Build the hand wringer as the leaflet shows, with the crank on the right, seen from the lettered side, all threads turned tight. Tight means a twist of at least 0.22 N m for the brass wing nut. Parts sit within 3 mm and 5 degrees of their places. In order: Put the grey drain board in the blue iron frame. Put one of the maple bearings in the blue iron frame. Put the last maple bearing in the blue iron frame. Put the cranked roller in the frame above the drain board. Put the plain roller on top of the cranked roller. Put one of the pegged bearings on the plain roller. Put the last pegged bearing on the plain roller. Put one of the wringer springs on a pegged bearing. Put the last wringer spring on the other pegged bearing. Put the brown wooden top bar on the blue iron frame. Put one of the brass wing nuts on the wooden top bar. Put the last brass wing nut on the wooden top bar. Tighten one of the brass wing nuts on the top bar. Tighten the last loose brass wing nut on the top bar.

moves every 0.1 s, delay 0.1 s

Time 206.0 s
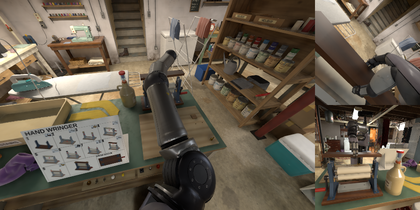C546 R509599429498600508479491597053t512507604i520572605m505572605r492536547e499555331 E444546

hold
R500501498499500500500
R500504498
R500507497
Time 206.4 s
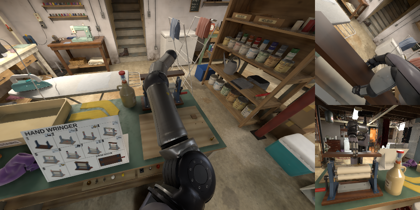C546 R509600429498600508479492597053t512507604i520572605m505572605r492536547e499555331 E444546

R500507498
R500506498
R500504498500499500500
R500503498
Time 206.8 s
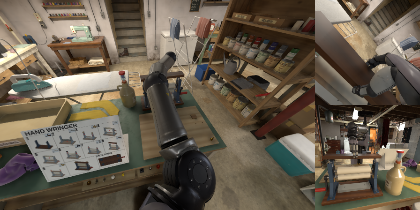C546 R509602429498600507479492597053t512507604i520572605m505572605r492536547e499556331 E444546

hold
hold
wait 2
R500501498
R500505498
